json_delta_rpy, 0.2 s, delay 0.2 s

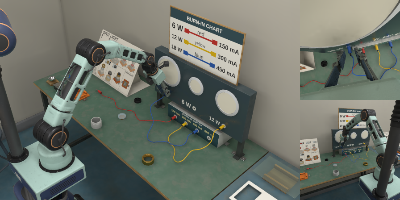R 713 53 175, 46 0 -89, 0 -100 0, 37. Base. Camera -380 -1050 1229, 54 61 -58, 74 -67 -1

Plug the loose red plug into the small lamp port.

{"arm": {"position": {"x": -24.3, "y": 15.9, "z": -0.9}, "rotation": {"roll": -0.3, "pitch": 0.1, "yaw": 7.0}, "grip": 0.30}}
